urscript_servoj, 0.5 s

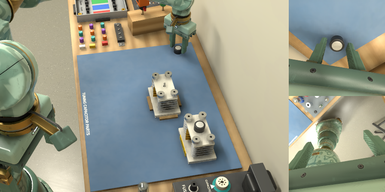R joints 137 47 -102 106 -101 127 -166, 385 -220 1308, 0 0 -100, 0 -100 0, 110. L joints 56 61 -63 43 108 -86 -110, 437 627 894, 0 0 -100, -91 41 0, 43. Torso joints 408. Base. Camera 663 -512 1864, -20 65 -73, 95 30 0
servoj([2.3887, 0.8126, -1.7753, 1.8433, -1.7673, 2.2112, -2.8890]) # right
rq_move(0) # right
servoj([0.9817, 1.0616, -1.0956, 0.7465, 1.8901, -1.5091, -1.9259]) # left
rq_move(155) # left
set_torso([0.408])
set_base([0.000, 0.000, 0.0000])

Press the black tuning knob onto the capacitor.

servoj([0.9735, 1.0389, -1.0920, 0.7076, 1.8820, -1.4902, -1.9518]) # left
rq_move(255) # left
set_base([0.000, 0.000, 0.0001])
